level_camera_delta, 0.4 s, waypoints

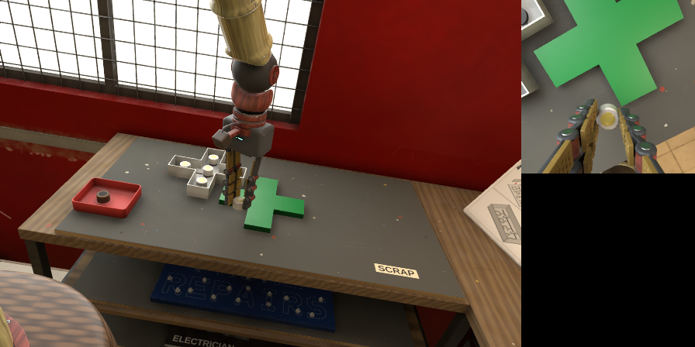R 15 459 645, 0 100 -1, 84 -1 -54, 25. Camera 546, 7 52 85, 99 -13 0

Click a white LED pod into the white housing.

R479499638501461501475
